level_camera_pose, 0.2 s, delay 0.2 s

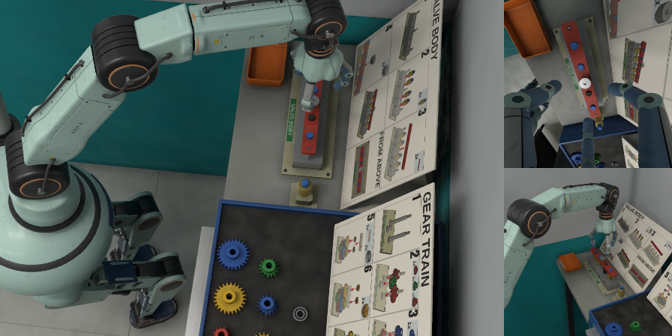R 83 1287 753, 0 100 0, 62 -1 -79, 77, tips 0 -53 147, 37 22 147, -37 21 147. Base. Camera 1458, -4 91 41, 100 4 0
R521822438500600500562499421077t500500500i500500500m500500500 B500500500

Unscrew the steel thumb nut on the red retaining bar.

R521824439501600500535500407050t500518500i489494500m511494500
